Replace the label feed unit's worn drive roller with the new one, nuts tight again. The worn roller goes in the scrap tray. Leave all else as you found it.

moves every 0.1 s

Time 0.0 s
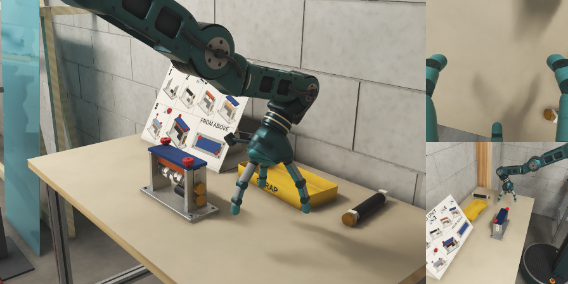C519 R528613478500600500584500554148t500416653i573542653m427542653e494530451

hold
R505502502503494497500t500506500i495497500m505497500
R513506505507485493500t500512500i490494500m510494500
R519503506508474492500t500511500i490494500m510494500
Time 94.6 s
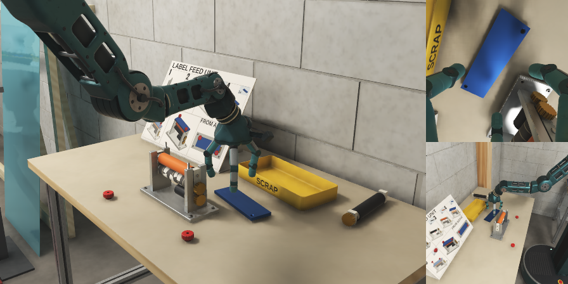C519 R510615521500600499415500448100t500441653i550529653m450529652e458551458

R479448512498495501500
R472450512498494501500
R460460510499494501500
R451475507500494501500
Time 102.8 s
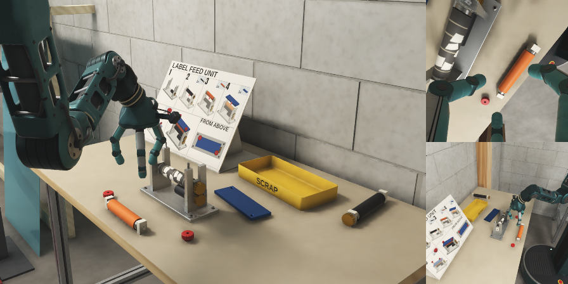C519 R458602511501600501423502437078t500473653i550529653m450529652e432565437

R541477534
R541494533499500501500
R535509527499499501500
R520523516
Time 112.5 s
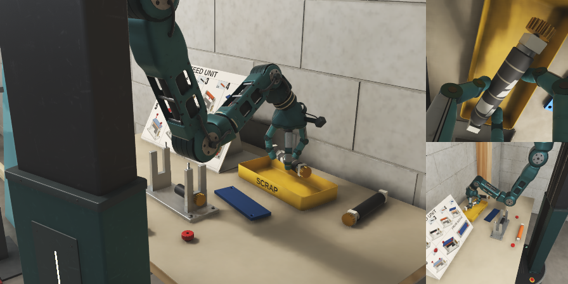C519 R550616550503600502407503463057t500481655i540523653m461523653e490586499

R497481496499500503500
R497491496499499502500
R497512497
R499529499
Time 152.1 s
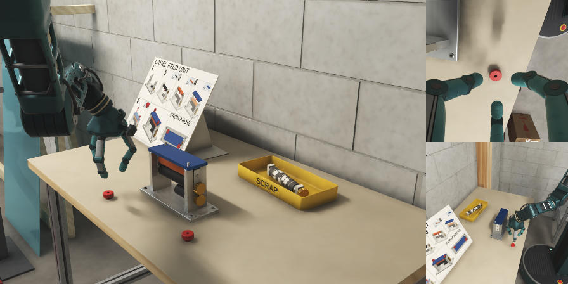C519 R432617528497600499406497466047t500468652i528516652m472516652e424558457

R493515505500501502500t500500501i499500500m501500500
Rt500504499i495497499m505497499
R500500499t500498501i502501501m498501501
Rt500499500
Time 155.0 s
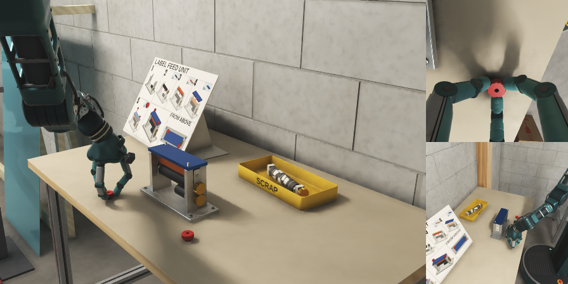C519 R430633530495600499406495466022t500480651i516509651m484509651e424555462

R504478503500497500500
R511468507500493500500
R518461511499488500500
R525453515500483500500
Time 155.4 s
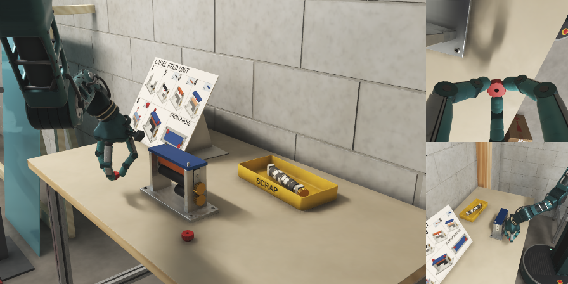C519 R436618533495600498411495454022t500480651i516509651m484509651e426556461

R530450518500479500500
R535450519500477500500
R539452518501476499500
R544463514501476499500
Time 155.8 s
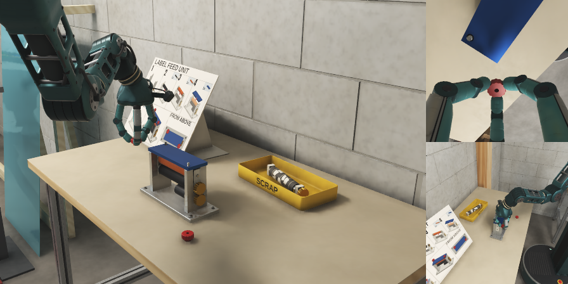C519 R449600540496600497428496430022t500480651i516509651m484509651e433553465

R547477510501477499500
R543490506501481500500
R533499503501485500500
R518502501
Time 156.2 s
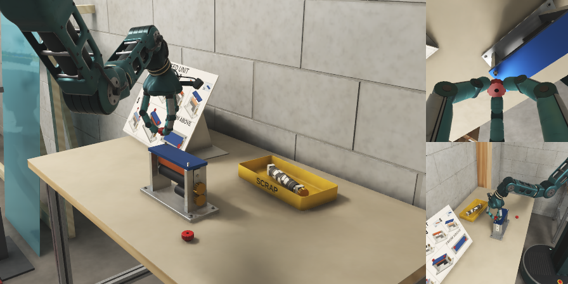C519 R467594544497600498452497412022t500480651i516509651m484509651e442551467

R506501500500497499500
hold
hold
hold
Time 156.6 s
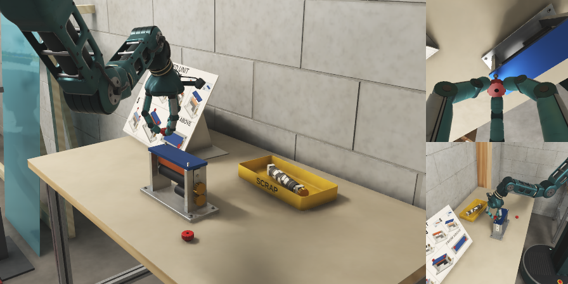C519 R467594544498600498453497412022t500480651i516509651m484509651e443550467

hold
R501504500
R500508500
R500509500
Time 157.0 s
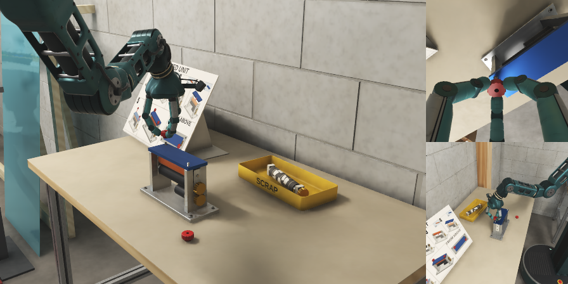C519 R468596544498600498453497412022t500480651i516509651m484509651e443551467

R500507500
R500506500
R500505500
R500504500
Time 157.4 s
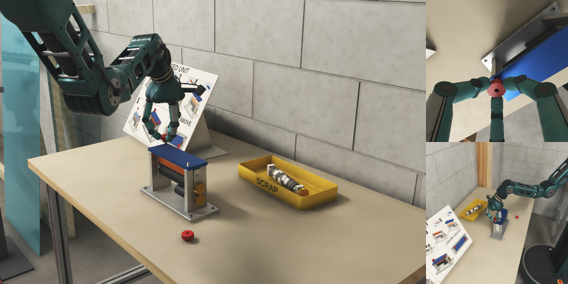C519 R468599544498600498453497412022t500480651i516509651m484509651e443551467

R500503500
R500503500
R500503500
R500502500
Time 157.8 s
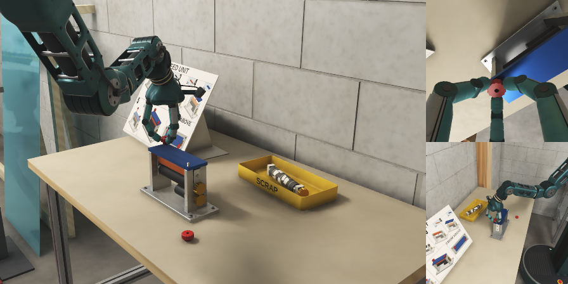C519 R467600544498600498453497412022t500480651i516509651m484510651e443551467

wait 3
R501501500
hold
hold
R501502500499514501500
R501502500498529501500
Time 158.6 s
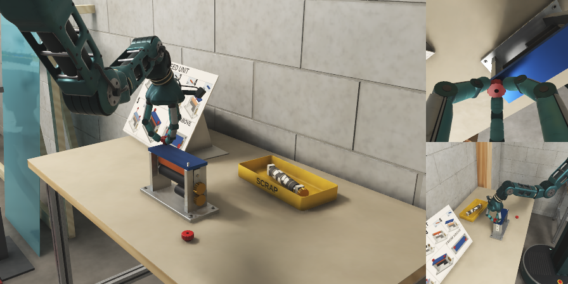C519 R468600544497600497447496415021t500480651i516509651m483510651e442551467

R501502500497544502500
R501502500497554503500
R501501499498559504500
R501501499498561504500
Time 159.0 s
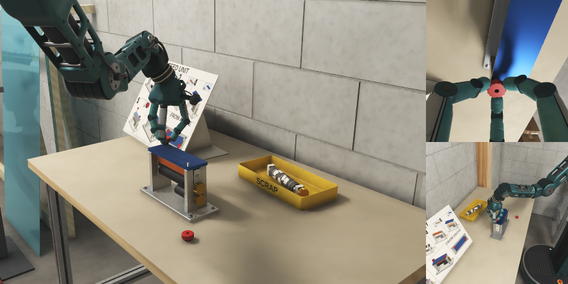C519 R468600544491600499404491472021t500481651i516509651m483510651e442544475

R501501499499560504500
R501501499500560504500
R501501499501560504500
R501501498501560504500
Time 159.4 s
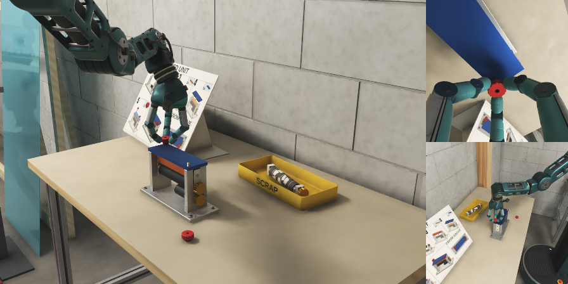C519 R468600544488599510418484556021t500481651i516509651m483510651e445533484

R500501499501560502500
R500501499500560501500
R499501500500560501500
R499501500500560501500
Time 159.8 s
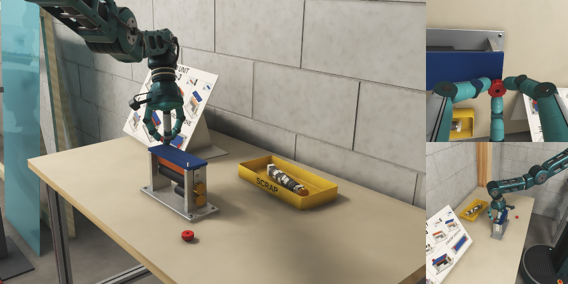C519 R468600544499598517490483598022t500481651i517510651m483510651e449525489

R499501500500560501500
R500501501501560501500
R500501501501560501500i490495495m510495495
R500501501501560500500
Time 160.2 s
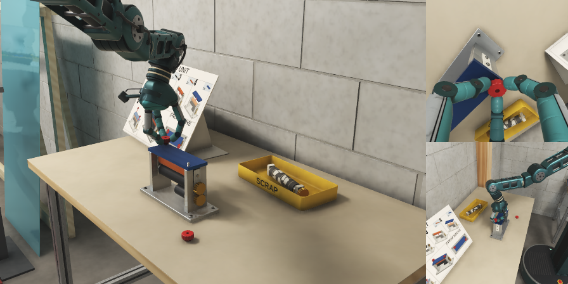C519 R467600544513598512569482570022t500481651i517510652m484510651e452525488

R500501501501560500500
R501501501501560501500
R501501501501560501500
R501501501501560500500
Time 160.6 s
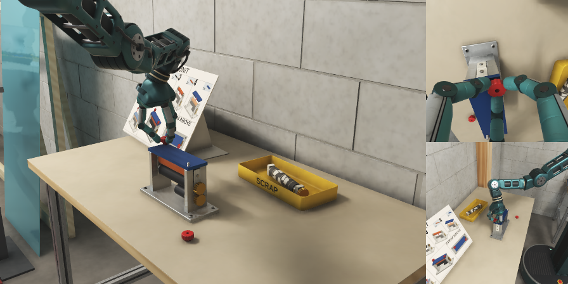C519 R467600544518598499598482503022t500481651i517510651m484509651e452534482

R501501501502560500500
R502501501502560499500
R502501501501561499500
R502501501501561499500
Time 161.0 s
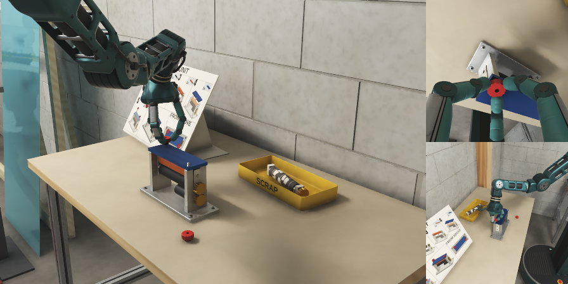C519 R467600544510598485557482420022t500480651i516509651m484509651e450541476

R502501500501560499500
R502501500501556499500
R502500500501535499500
R501500500501514499500
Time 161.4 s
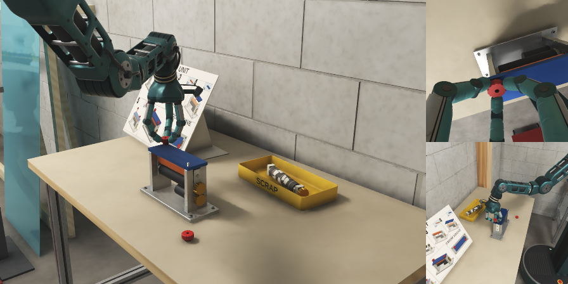C519 R468600544497598483488482402022t500480651i516509651m484510651e447544474

hold
hold
Rt500504499i492497497m508497497
R501500500500497500500t500501500i497499499m503499499
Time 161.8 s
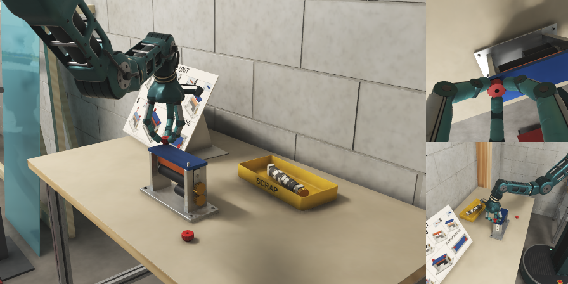C519 R468600544497599483485483403022t500480651i516509651m483510651e447545474

R500500500499486500500t500499500i501500500m499500500
R500500500499473500500t500499500i501501500
R500500500500457500500t500498500i502501500m499501500
R499499499500446500500t500498500m498501500
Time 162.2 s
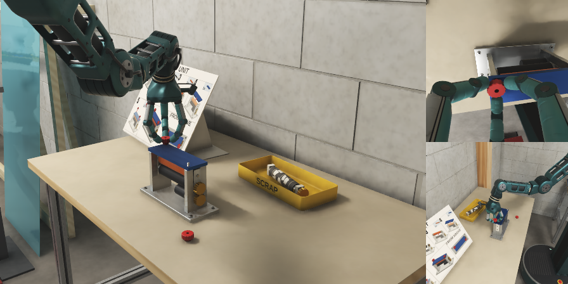C519 R468600544504598483522482404026t500478651i518510652m482511652e448543474

R499499499500441500500
R499498500500440500500
R500499500500440501500
R500499500500440501500i501501500
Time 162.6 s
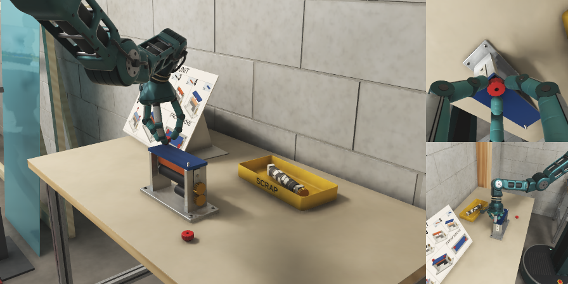C519 R468600544516598492588482455028t500477651i519511652m480511652e451538479

R500499499500440501500t500499500i502501500m499501500
R500499499500440500500i502501500
R501499499500440500500i502501500m498501500
R500500499500440500500t500499501
